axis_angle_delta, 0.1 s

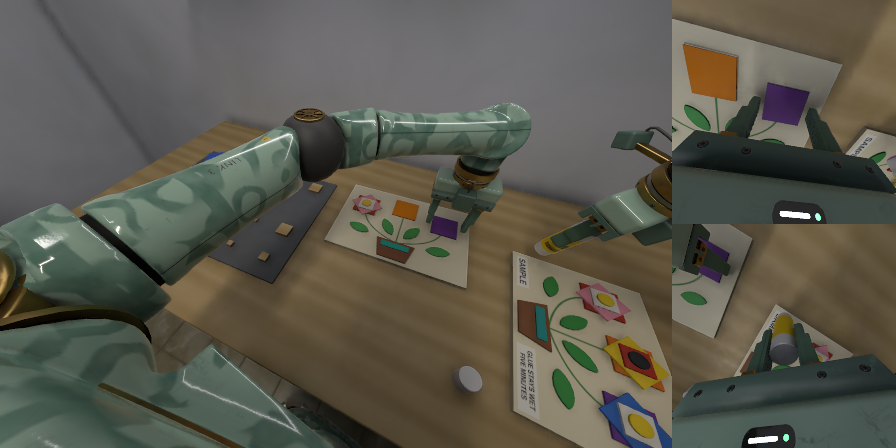R 616 -173 110, 22 15 -96, 76 -65 7, 29. L 630 6 29, 0 0 -100, 15 -99 1, 64. Base. Head 32 49. Camera 206 41 413, 56 35 -75, 52 -85 0

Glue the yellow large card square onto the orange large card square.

right position: 0.0 0.0 0.1; gripper: 1.9
left position: -0.6 1.2 1.9; rotation: -0.66 -0.63 0.42 0.1
base: 0.0 0.0 0.0
